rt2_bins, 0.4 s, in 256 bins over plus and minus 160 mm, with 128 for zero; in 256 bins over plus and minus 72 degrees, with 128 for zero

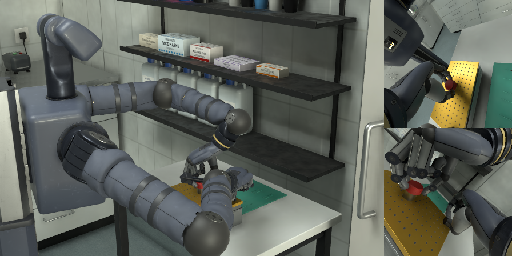R 508 -87 878, 36 34 -87, 63 60 50, 0, tips 18 40 105, 20 52 107, 7 44 68, -10 41 61, -21 40 55. L 423 -23 907, -1 0 -100, 88 -48 0, 24, tips 14 -26 124, 24 -66 125, 5 -64 126, -10 -43 56, -22 -42 51. Camera -145 -1388 1589, 35 88 -33, 93 -37 -2

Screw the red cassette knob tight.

0 128 128 128 128 128 128 255 128 128 128 128 128 128 128 128 128 128 128 128 128 128 128 129 129 128 128 128 141 157 128 136 129 128 121 128 128 119 128 128 129 129 128 128 128
